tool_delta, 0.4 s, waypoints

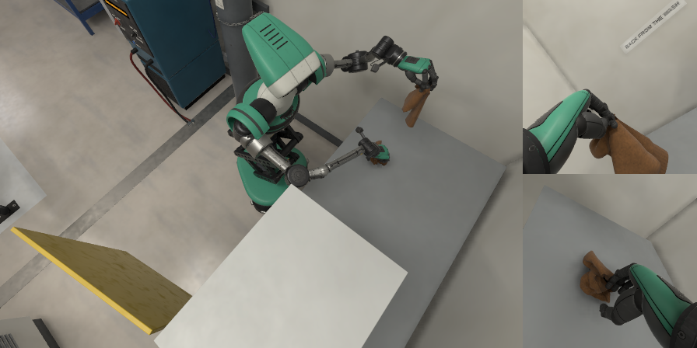R 500 1144 579, 2 100 0, 96 -2 29, 32, tips 15 25 124, 21 71 125, 4 74 125, -13 75 122, -27 77 109. L 573 770 673, 53 71 -47, -53 71 47, 0, tips 11 -59 116, 20 -40 119, 3 -65 129, -12 -50 122, -27 -52 109. Base. Camera 1993, -5 91 40, 100 5 0

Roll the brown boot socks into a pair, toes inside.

R499504526500500499507t499494501i500503500m500500500r500500500l500500500 L500500500t509480486i499507495m502522489r500500500l500500500 B500500500
